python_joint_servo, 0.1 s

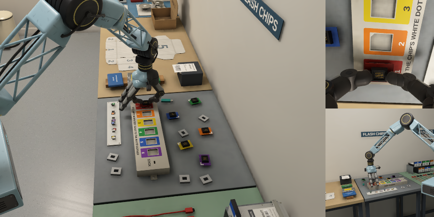R joints -1 46 25 93 -24 47 -123, 741 228 54, -2 0 -100, -93 36 2, 24, tips 0 -26 158, 30 108 170, 0 22 161, -30 108 170. Torso joints 512. Camera 258 -768 899, 39 68 -62, 87 -49 1
arm.servo_j([-0.014, 0.803, 0.443, 1.629, -0.421, 0.821, -2.145])
arm.gripper.move(0.024)
arm.move_thumb(0.000, -0.026, 0.158)
arm.move_index(0.030, 0.108, 0.170)
arm.move_middle(0.000, 0.022, 0.161)
arm.move_ring(-0.030, 0.108, 0.170)
torso.move(0.512)

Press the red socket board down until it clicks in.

arm.gripper.move(0.036)
arm.move_thumb(0.000, -0.031, 0.158)
arm.move_index(0.030, 0.119, 0.162)
arm.move_middle(0.000, 0.029, 0.161)
arm.move_ring(-0.030, 0.119, 0.162)
